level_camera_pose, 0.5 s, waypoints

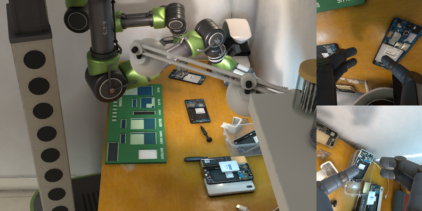R 296 870 1300, 73 63 -26, 37 -68 -63, 34, tips 0 -26 128, 12 25 130, -12 25 130. L 106 986 1612, 12 97 -23, 19 20 96, 46, tips 0 32 145, 12 -31 146, -12 -31 146. Base. Camera 1054, 0 58 81, 100 0 0
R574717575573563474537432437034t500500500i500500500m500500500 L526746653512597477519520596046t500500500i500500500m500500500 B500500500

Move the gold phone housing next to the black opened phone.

R571732584561579506579441485005t500519493i500485496m500485496 L526747653512597477519520596046t500501500
